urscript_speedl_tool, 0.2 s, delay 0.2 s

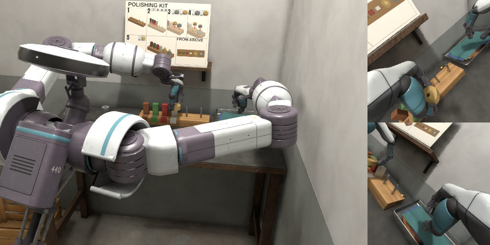R 291 659 1597, -7 92 37, -27 -38 88, 25, tips 21 35 153, 30 80 155, 5 81 154. L -25 648 1595, -1 100 0, -37 0 -93, 49, tips 22 -20 153, 30 -90 155, 6 -90 155. Base. Camera 1582, 1 43 91, 100 -3 0

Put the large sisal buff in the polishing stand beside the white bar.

speedl(in_tool([0.000, 0.000, 0.000, 0.00, 0.00, 0.00]), a=5) # right
rq_move(202) # right
set_thumb([0.000, 0.000, 0.000]) # right
set_index([0.000, 0.000, 0.000]) # right
set_middle([0.000, 0.000, 0.000]) # right
speedl(in_tool([0.052, -0.103, 0.010, 0.00, 0.00, 0.00]), a=5) # left
rq_move(181) # left
set_thumb([0.000, 0.000, 0.000]) # left
set_index([0.000, 0.000, 0.000]) # left
set_middle([0.000, 0.000, 0.000]) # left
set_base([0.000, 0.000, 0.00])
